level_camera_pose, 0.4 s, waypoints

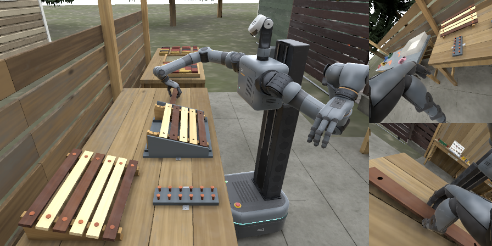R -84 679 1736, 1 100 8, 100 0 -3, 33, tips 17 22 123, 26 71 124, 6 71 124, -15 71 121. L 472 437 732, 0 100 1, 77 -1 63, 96, tips 17 13 122, 29 -106 123, 6 -107 125, -18 -107 121. Base. Camera 702, 0 47 88, 100 1 0
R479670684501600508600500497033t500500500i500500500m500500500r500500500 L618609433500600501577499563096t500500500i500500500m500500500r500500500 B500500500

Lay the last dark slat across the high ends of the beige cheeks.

R478647675500600509600500496019t502521495i499489497m500492498r500497499
